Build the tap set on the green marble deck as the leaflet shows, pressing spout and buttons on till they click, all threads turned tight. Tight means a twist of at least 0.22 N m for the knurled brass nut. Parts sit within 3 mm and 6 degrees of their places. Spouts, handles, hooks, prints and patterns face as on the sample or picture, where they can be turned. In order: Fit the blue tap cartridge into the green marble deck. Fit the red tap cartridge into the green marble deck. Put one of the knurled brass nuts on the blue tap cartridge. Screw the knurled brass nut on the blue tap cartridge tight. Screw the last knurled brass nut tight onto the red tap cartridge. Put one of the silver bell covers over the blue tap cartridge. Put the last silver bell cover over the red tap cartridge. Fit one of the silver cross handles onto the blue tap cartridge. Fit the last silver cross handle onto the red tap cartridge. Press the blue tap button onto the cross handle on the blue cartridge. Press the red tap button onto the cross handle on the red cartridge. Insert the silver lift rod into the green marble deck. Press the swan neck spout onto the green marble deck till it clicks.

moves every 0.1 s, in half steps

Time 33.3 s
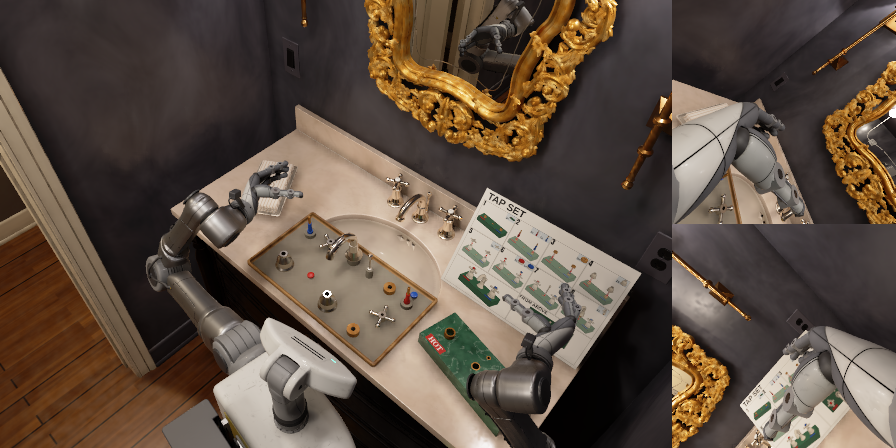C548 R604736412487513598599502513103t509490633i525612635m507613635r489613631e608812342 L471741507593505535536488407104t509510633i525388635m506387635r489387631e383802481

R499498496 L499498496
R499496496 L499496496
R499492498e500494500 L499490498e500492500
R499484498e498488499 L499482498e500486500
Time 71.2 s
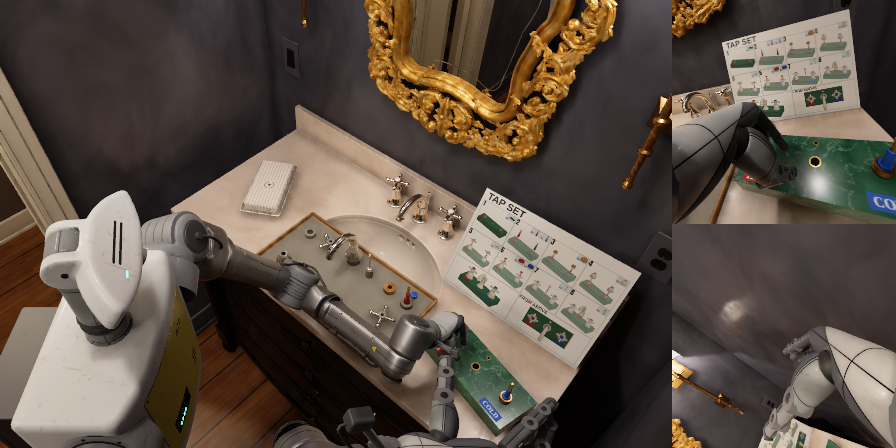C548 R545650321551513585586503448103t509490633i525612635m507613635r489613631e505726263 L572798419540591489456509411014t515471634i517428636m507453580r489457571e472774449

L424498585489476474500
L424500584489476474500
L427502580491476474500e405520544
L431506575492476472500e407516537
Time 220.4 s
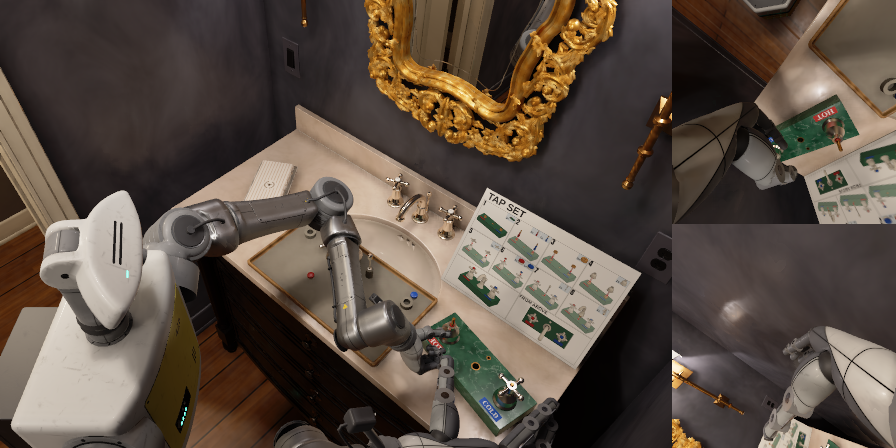C548 R546650321551513585586503448103t509490633i525612635m507613635r489613631e505726263 L558776408582536545511414549016t515472635i517426635m507453580r489457571e491732476

L471508535422414495500e443552531
L471506539423412498500e439550529
L473504540424412496500e437544529
L475502540426412496500e435540528
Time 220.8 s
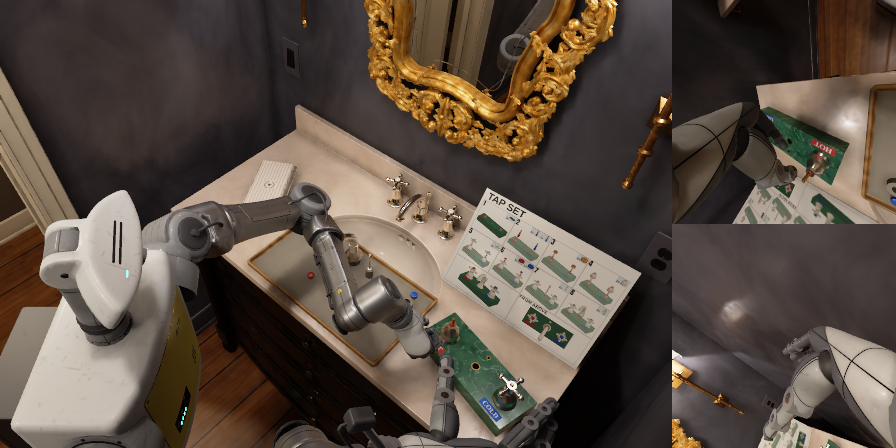C548 R546651321551513585586503448103t509490633i525612635m507613635r489613631e505726263 L551779417547566558463455581016t515472635i517426635m507453580r489457571e478743482

L476496543428414497500e433536528
L480492544430416495500e434532526
L482488547432416496500e434528524
L483484547437420495500e435524522
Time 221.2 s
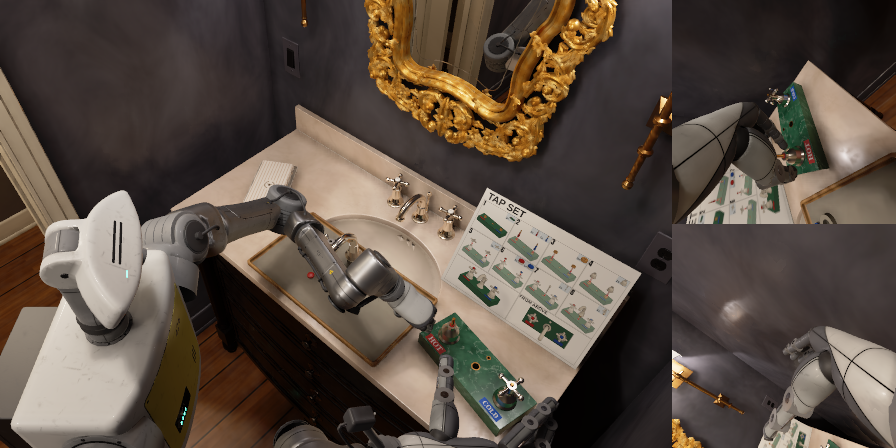C548 R546651322551513585586503448103t509490633i525612635m507613635r489613631e505726263 L546779425520590540421491561016t515472635i517426635m507453580r489457571e463749489

L485482550439424496500e435520520
L486478552443428495500e438516519
L488476553445430494500e443512516
L490474553450434493500e445508515
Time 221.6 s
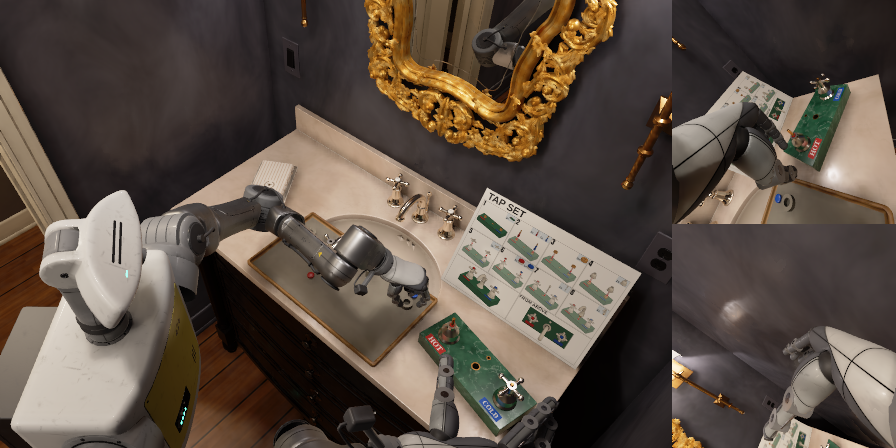C548 R546650322551513585586503448103t509490633i525612635m507613635r489613631e505726263 L543775434510599503401510508016t515472635i517426635m507453580r489457571e448753493

L490474553454440492500e448506513
L489472551459446492500e453504511
L489472549461452492500e457502510
L488474545465456491500e462500509
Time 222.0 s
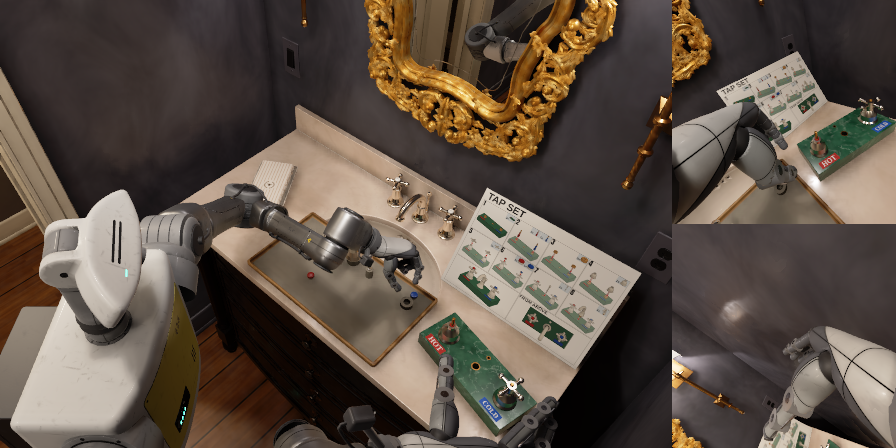C548 R546651322551513585586503448103t509490633i525612635m507613635r489613631e505726263 L542768446523593473410509457016t515472635i517426635m507453580r489457571e437753496

L490476541471462493500e469500507
L491478535475468492500e474498504
L491480529479472494500e480498504
L491484522485478495500e484498504
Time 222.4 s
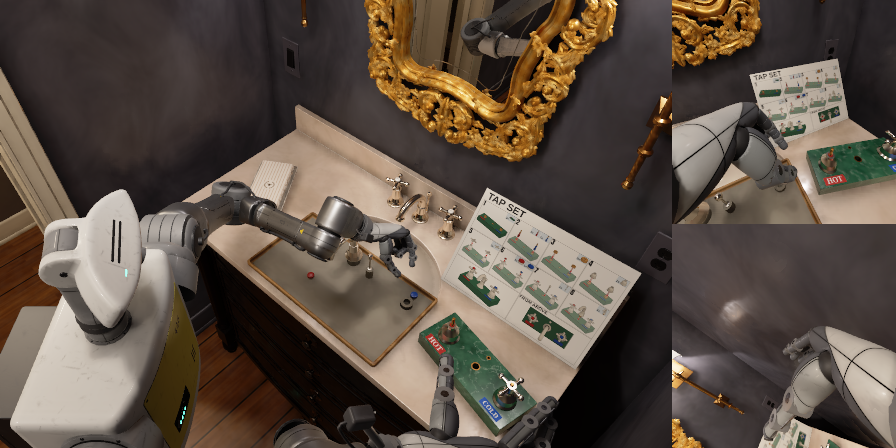C548 R546650322551513585586503448103t509490633i525612635m507613635r489613631e505726263 L541764453534586462423503437016t515472635i517426635m507453580r489457571e430753498

L493488517489484496500e489500503
L496490511493490496500e496500501
hold
hold
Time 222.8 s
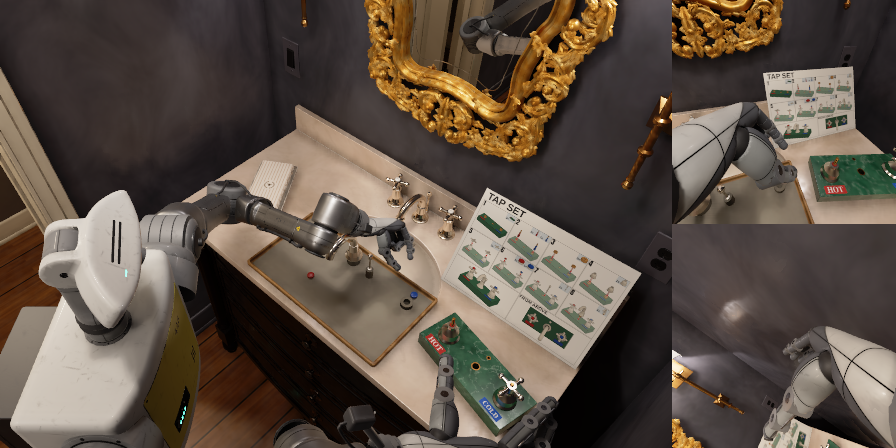C548 R546651322551513585586503448103t509490633i525612635m507613635r489613631e505726263 L540762457541582460430500429016t515472635i517426635m507453580r489457571e427752498

hold
L496498499500500500500
L494498500
L483496514500498500500
L470496531500496500500
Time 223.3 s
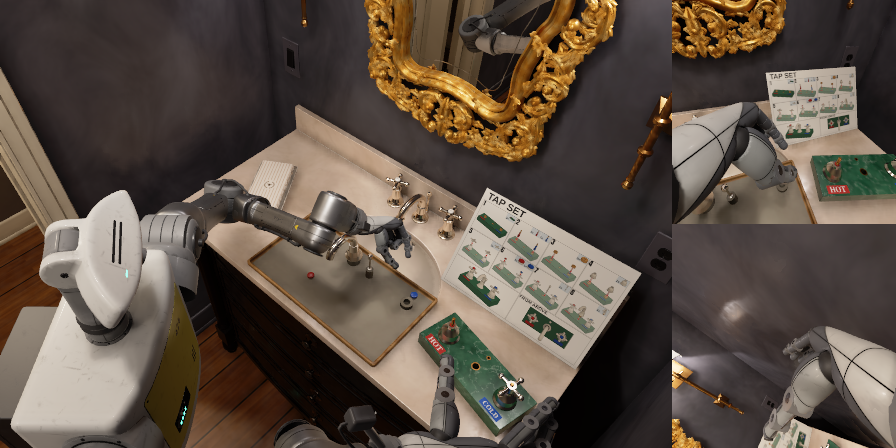C548 R546651322551513585586503448103t509490633i525612635m507613635r489613631e505726263 L538762459541582460431500428016t515472635i517426635m507453580r489457571e425752499

L451496550499492498500
L436494566497490495500
L427494574499490498500
L427496576499488498500
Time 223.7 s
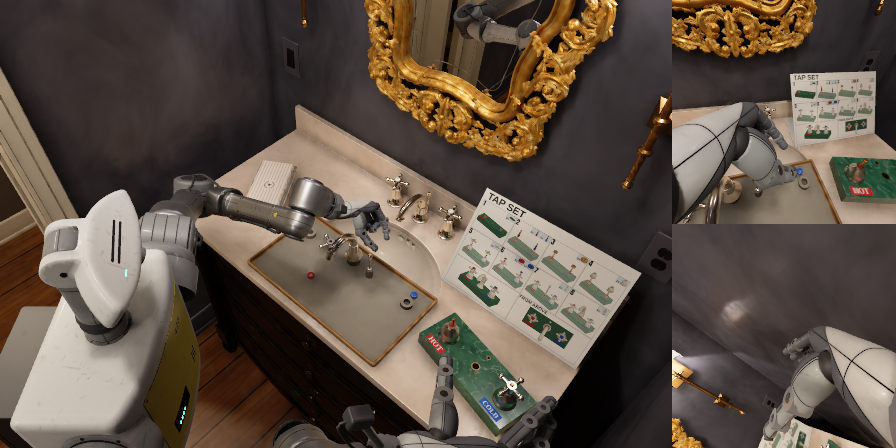C548 R545650322551513585586502448103t509490633i525612635m507613635r489613631e505726263 L525761474546580462436500423016t515472635i517426635m507453580r489457571e407749500

L429496576499488498500
L431496575499488498500e407480488
L431498575499488498500e410478485
L429504575499488498500e415486476
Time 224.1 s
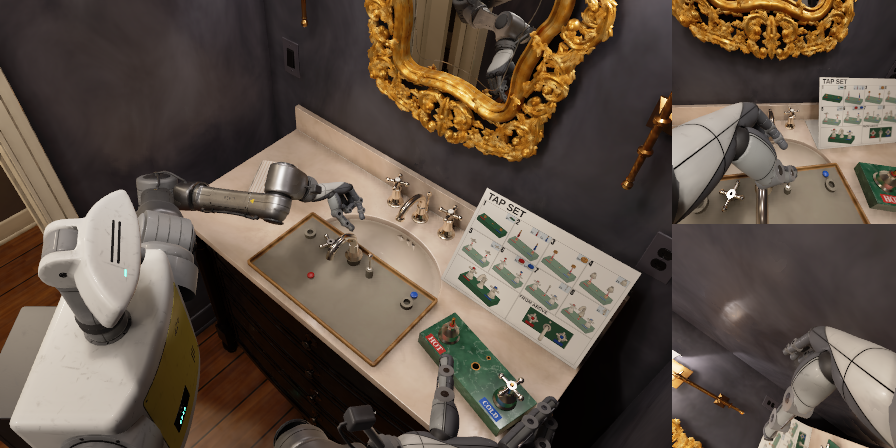C548 R546651322551513585586503448103t509490633i525612635m507613635r489613631e505727263 L510761491551579465442500418016t515472635i517426635m507453580r489457571e386745498

L429516575499486496500e420496467
L432530571499486496500e429504459
L438548565499486498500
L445560558499486498500
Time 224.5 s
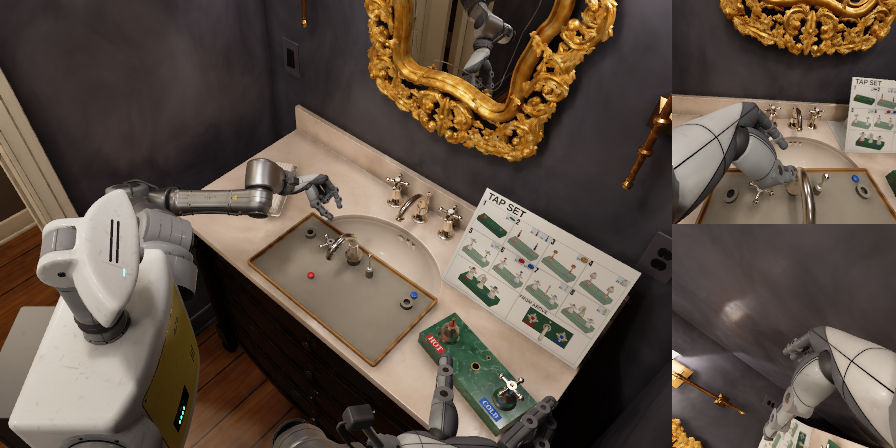C548 R545650322551513585586502448103t509490633i525612635m507613635r489613631e505727263 L498767505555577468450500414016t515472635i517426635m507453580r489457571e370745489

L451574550499488496500
L458584542499488496500
L464590535499488498500
L468590530499488498500
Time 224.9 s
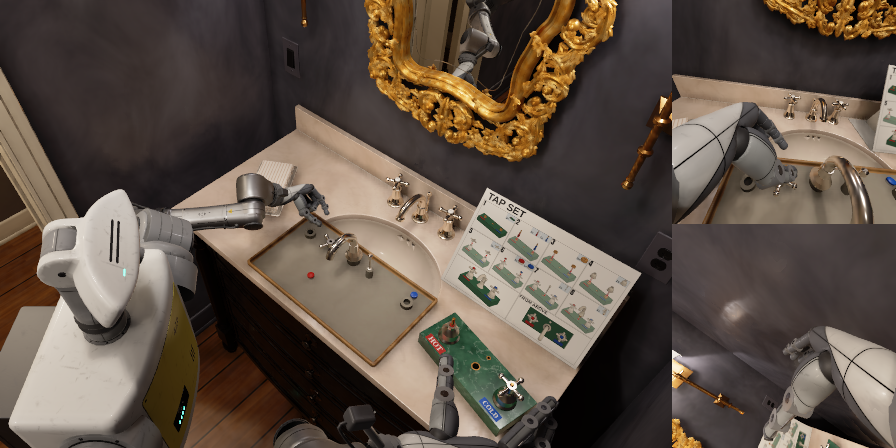C548 R546650322551514585586503448103t509490633i525612635m507613635r489613631e505727263 L488787516560575473458500409016t515472635i517426635m507453580r489457571e364753478

L468592528499488498500
L470588529499488498500
L477570522499490498500
L481548515499492498500
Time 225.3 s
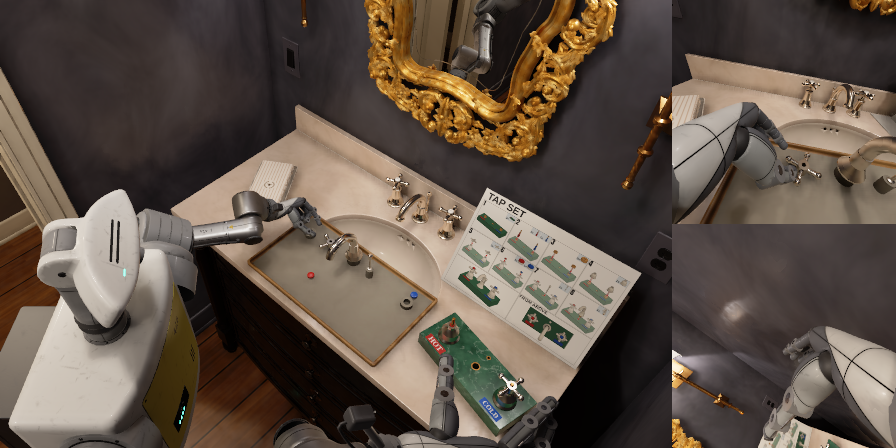C548 R546651322551514585586503448103t509490633i525612635m507613635r489613631e505727263 L483805522564573476465500406016t515472635i517426635m507453580r489457571e364762468

L489524507
hold
hold
hold
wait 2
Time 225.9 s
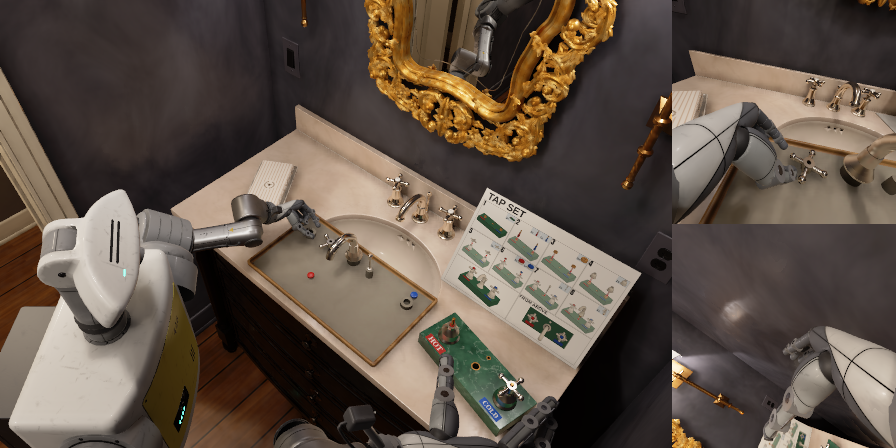C548 R546651322551513585586503448103t509490633i525612635m507613635r489613631e505727263 L483807523564573477466500406016t515472635i517426635m507453580r489457571e364764467

L499496496
hold
hold
hold
L512504493500502500500e510504507
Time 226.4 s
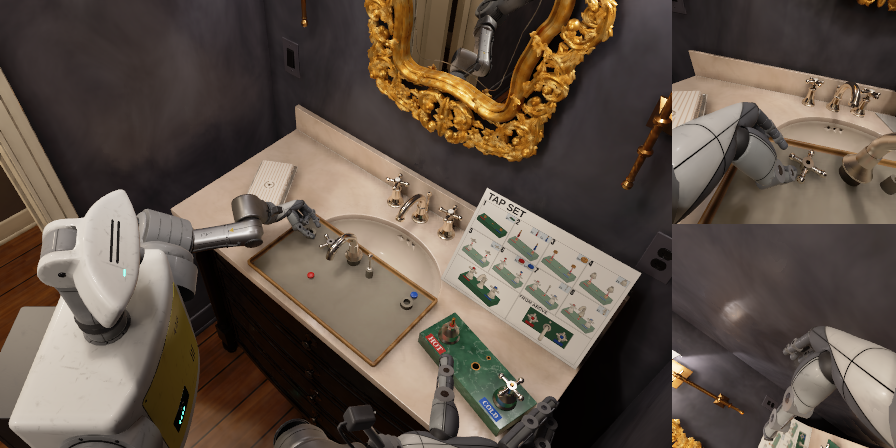C548 R546651322551513585586503448103t509490633i525612635m507613635r489613631e505727263 L483806522564573477466500406016t515472635i517426635m507453580r489457571e365764466

L529512488e525514508
L540516485502504501500e535524502
L543520484e538526499
L531522488e530522497
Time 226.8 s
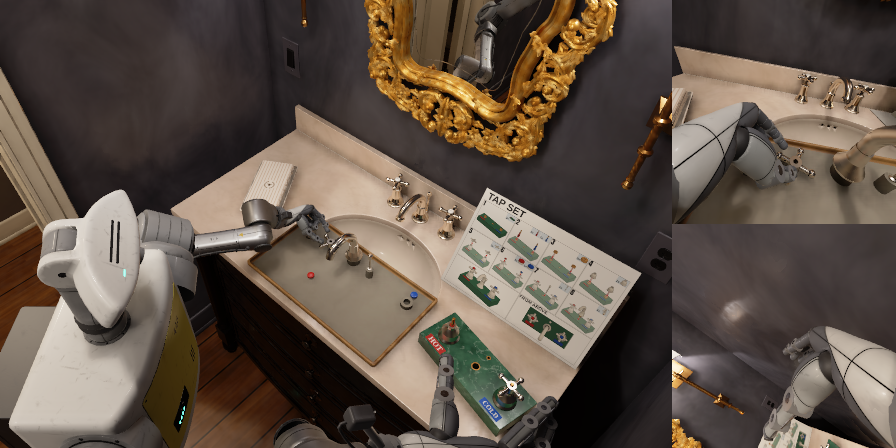C548 R546651322551514585586503448103t509490633i525612635m507613635r489613631e505727263 L491810520563573476464500407016t515472635i517426635m507453580r489457571e371768467

L517522491500502500500e523518492
L508520494e517516491
L504520495e513514491
L501512496e508508494
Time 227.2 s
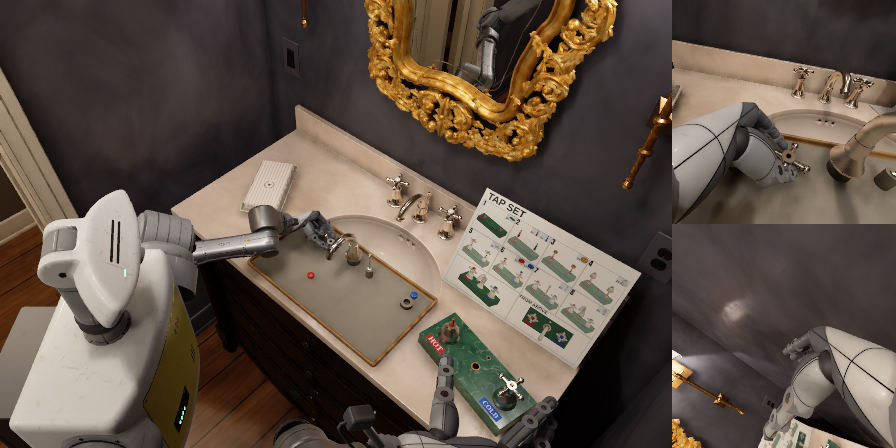C548 R545651322551513585586502448103t509490633i525612635m507613635r489613631e505727263 L494815519563573475463500407016t515472635i517426635m507453580r489457571e375771466

Le505504497
hold
Lt501497500i500501500
Lt501494500i500505500
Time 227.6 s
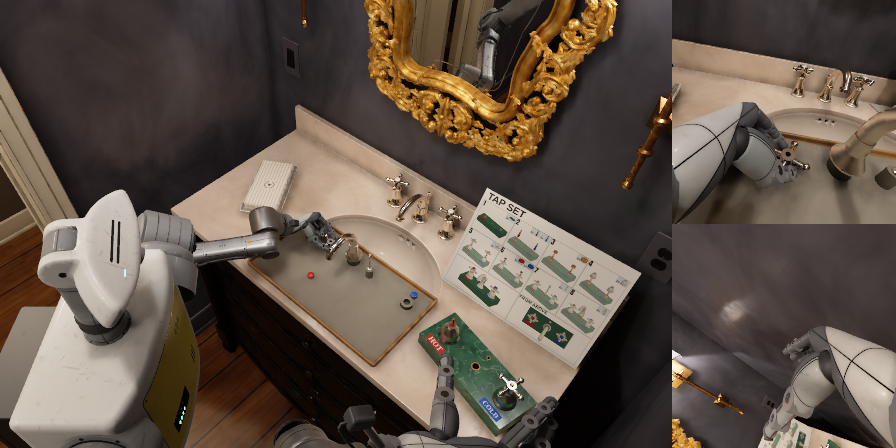C548 R546651322551513585586503448103t509490633i525612635m507613635r489613631e505727263 L494816518563573475463500407016t515472635i517426635m507453580r489457571e375772465

Li500508500
Lt501495500i500505500
Lt501495500
Lt501493498i501506498m500500499r500500499
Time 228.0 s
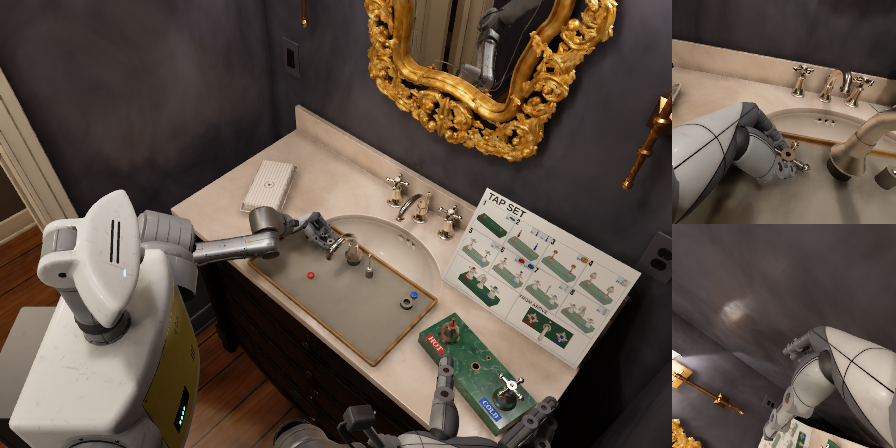C548 R546650322551513585586503448103t509490633i525612635m507613635r489613631e505727263 L494816518563573475463500407009t516467635i517431636m507453580r489457571e375772465

Lt501486496i502513496m500500497r500500497
Lt502482493i503519493m500500496
Lt501482494r500500497
Lt502482494i503519494m500500497r500500497
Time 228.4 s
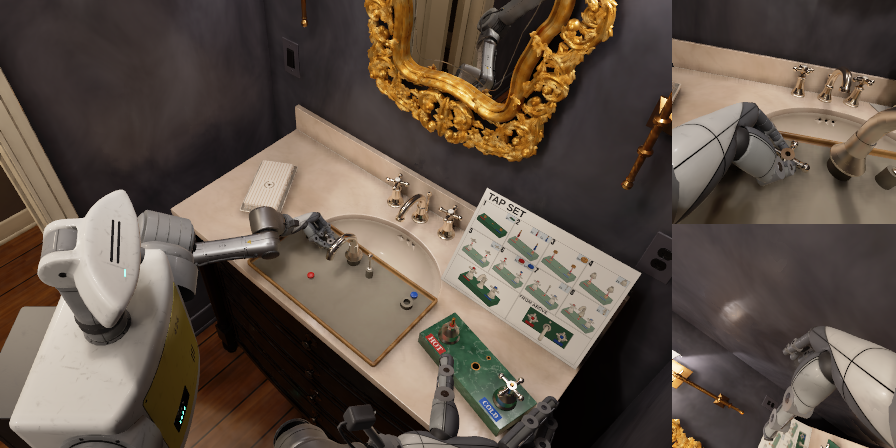C548 R546651322551513585586503448103t509490633i525612635m507613635r489613631e505727263 L494816518563573475463500407006t516465634i517433635m507453577r489457568e375772465

Lt502482494m500500497r500500497
Lt501482494m500500497r500500497
Lt501481494i502518494m500500497r500499497
L499494498t501481494m500500497r500499497
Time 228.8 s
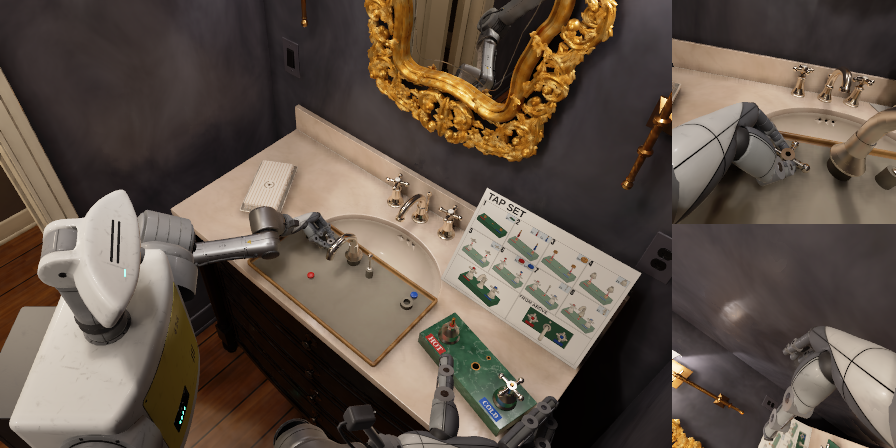C548 R546651322551513585586503448103t509490633i525612635m507613635r489613631e505727263 L494816518563573475463500407006t516465634i517433635m507453573r489456564e375772465

L502478499t501481494m500500497r500499497
L506458502t502481494m500500497
L522434505500498500500t501481494m500500497r500499498
L539416508t501481494m500499498e526488539
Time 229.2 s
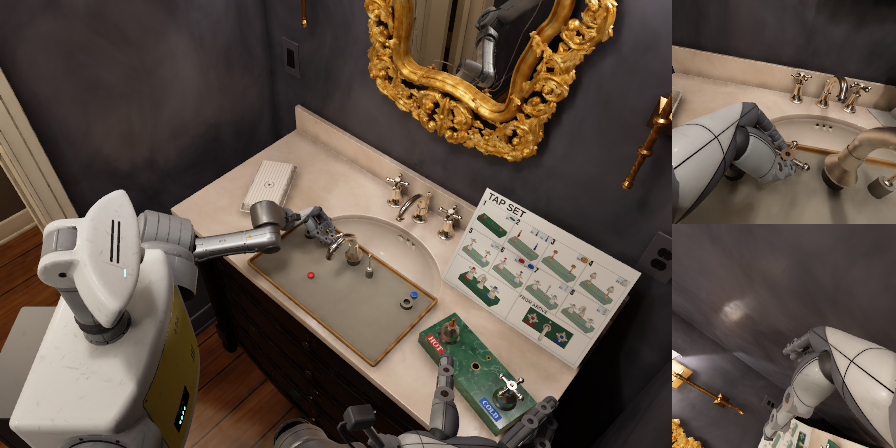C548 R545650322551513585586502448103t509490633i525612635m507613635r489613631e505727263 L496808519563573476464500407007t516465634i516433635m507453570r489455561e376770468

L550408509500498500500t501481494m500499498r500498499e537484549
L554406508500498500500t501481494e543482551
L558408501501496498500t501481494e552486547
L564412490t501481494e562492542
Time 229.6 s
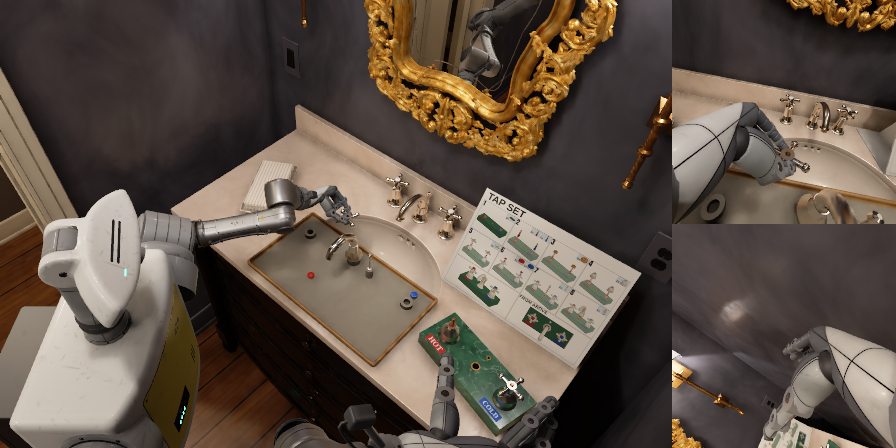C548 R546651322551514585586503448103t509490633i525612635m507613635r489613631e505727263 L509789521564573477466500406007t516465634i516433635m507452568r489453560e384767479

L569424473500498500500t501481494e574502531
L574438458500496500500t501481494e582510519
L576456442t501481494e588518506
L577470432502498501500t501481494e590524494
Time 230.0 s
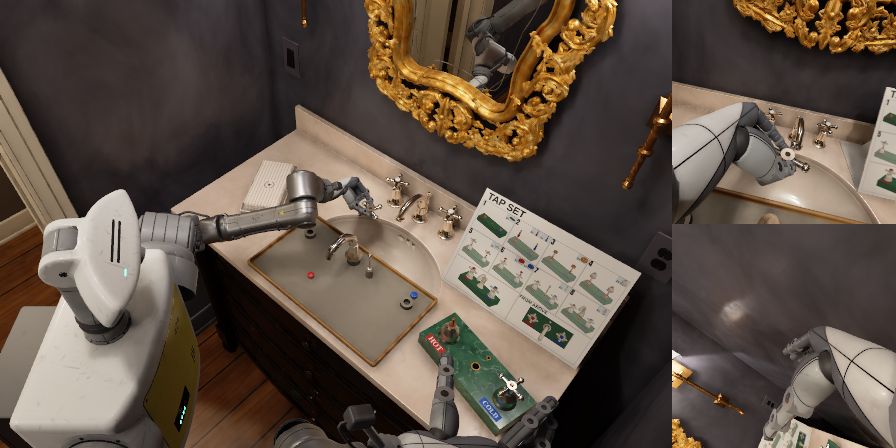C548 R546651322551514585585503448103t509490633i525612635m507613635r489613631e505727263 L525776513564573478468500405007t516465634i516433635m507452568r489453560e401769483

L573482424500498500500t501482494e589528483
L571490419501498498500t501482494e587530474
L569496417501498498500t501482494e585528469
L567498416500498500500t501481494e588524466
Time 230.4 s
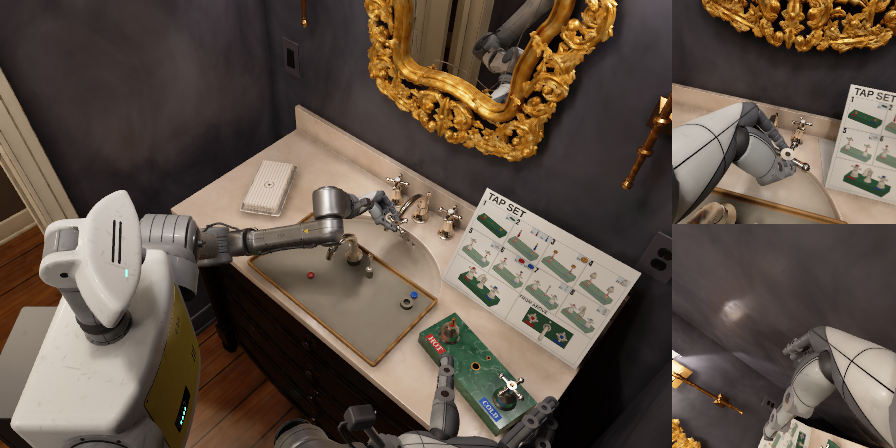C548 R546651322551514585585503448103t509490633i525612635m507613635r489613631e505726263 L541774497565573480470500404007t516465634i516433635m507452568r489453560e419775478

L566498415500498500500t501481494e586522459
L566500414t501482494e585520455
L561502410500498500500t501482494e578518451
L553506408t501482494e573516447
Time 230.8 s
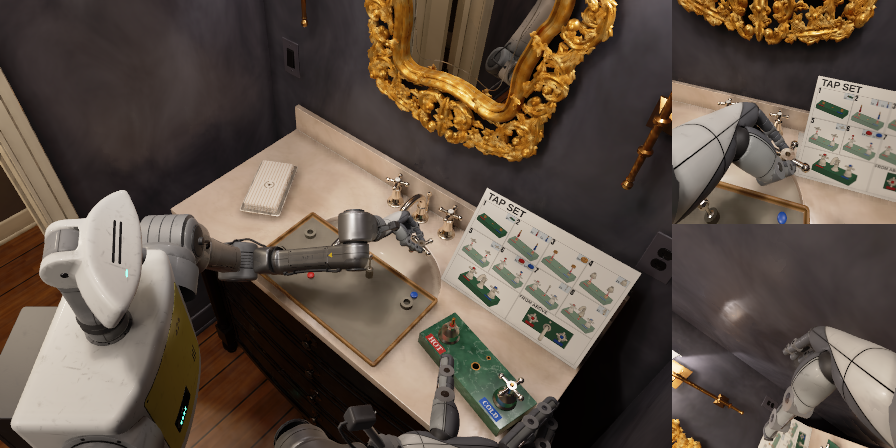C548 R546651322551514585585503448103t509490633i525612635m507613635r489613631e505726263 L556775478565574481472500404007t516465634i516433635m507452568r489453560e437779468

L546508403498498499500t501482494e564516442
L541512402t501482494e556514440
L533516399501498498500t500482494e546514437
L525522397501498498500t500482494e539514434
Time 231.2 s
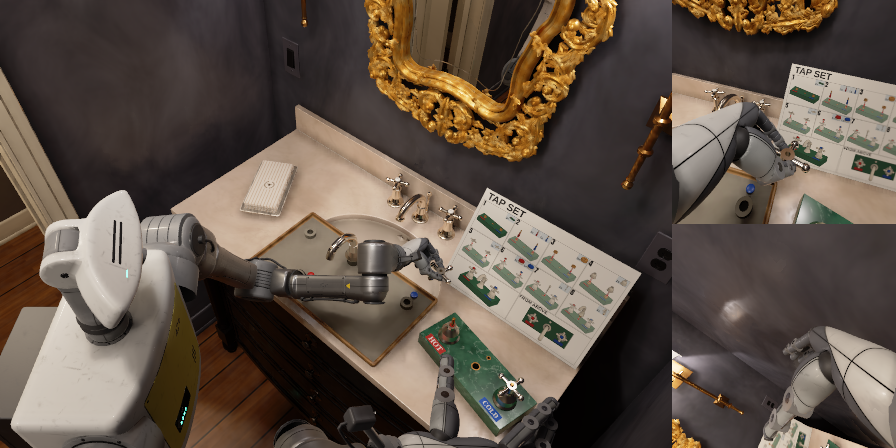C548 R546651322551513585585503448103t509490633i525612635m507613635r489613631e505726263 L565777460565573482474500404007t516465634i516433635m507452568r489453560e448783456

L521524398500498500500t500482494e535514433
L517522403500498500500t500482494e533510435
L514516421498498499500t500482494e527506447
L509512444t500482494e519502464
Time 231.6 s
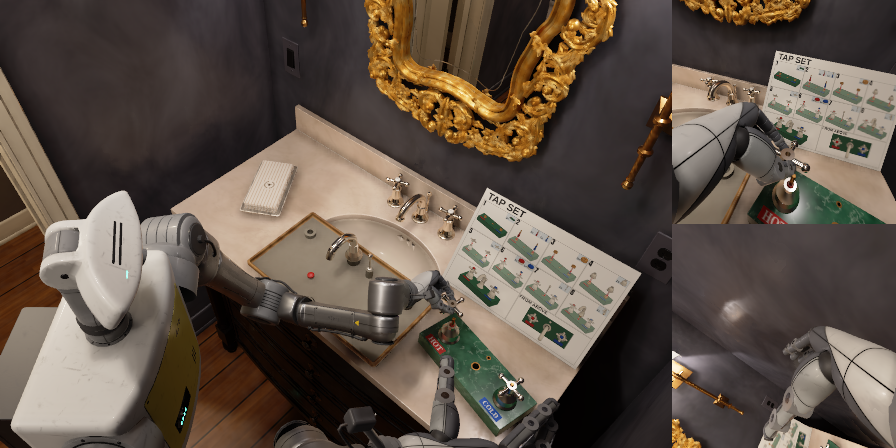C548 R546651321551513585585503448103t509490633i525612635m507613635r489613631e505726263 L570783437566573484476500403007t516465634i516433635m507452568r489453560e454785442

L504506472t500482494
L498500493500500500500t500482494
Lt500482494
Lt500482494
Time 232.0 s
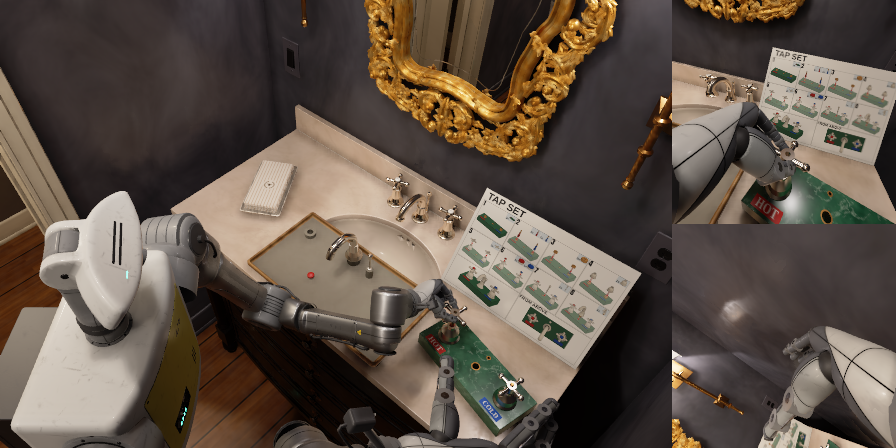C548 R546651321551513585586503448103t509490633i525612635m507613635r489613631e505726263 L571784433566573484476500403007t516465634i516433635m507452568r489453560e455786440

Lt500482494
L498498499t500482494
Lt500482494
L498500501t500482494
Lt500482494
Lt500482494
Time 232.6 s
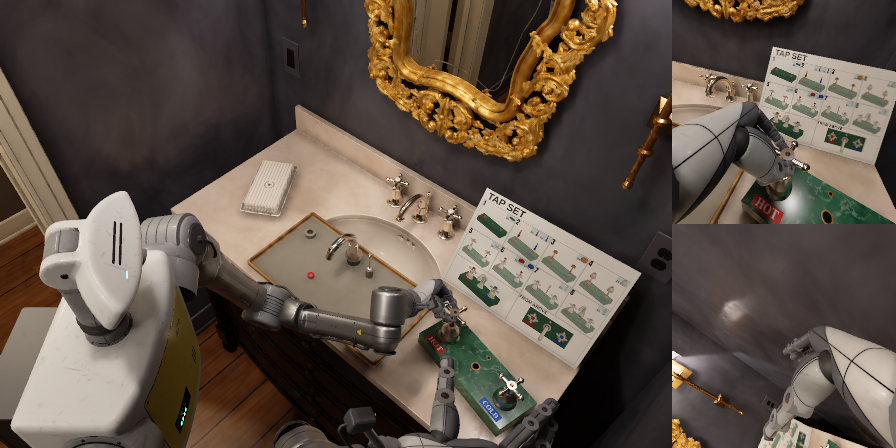C548 R546651321551513585586503448103t509490633i525612635m507613635r489613631e505726263 L571784434566573484476500403007t516465634i516433635m507452568r489453560e455786440

Lt500482494
Lt500482494
L498498499t500482494
L500500500500502500500t500482494
L500504500t500482494
L498506501t499482494
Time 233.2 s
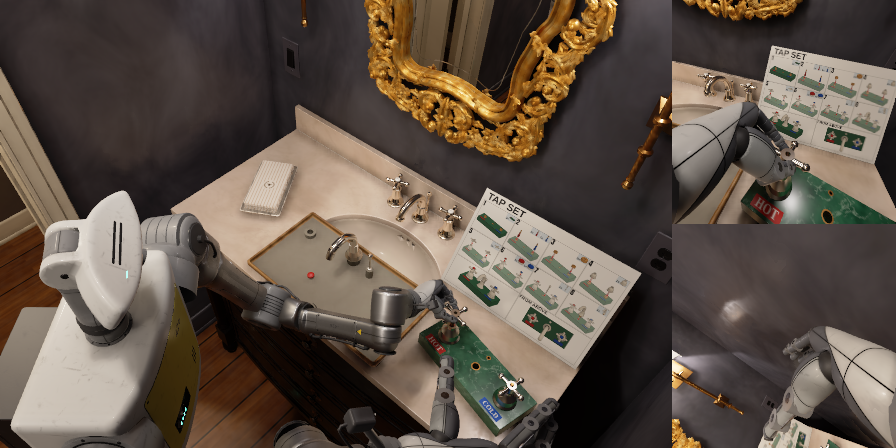C548 R546651321551513585586503448103t509490633i525612635m507613635r489613631e505726263 L571785434566573483475500403007t516465634i516433635m507452568r489453560e455786440

L496508499t499482494
L496510499t499482494
L498506499t499482494
Lt499482494
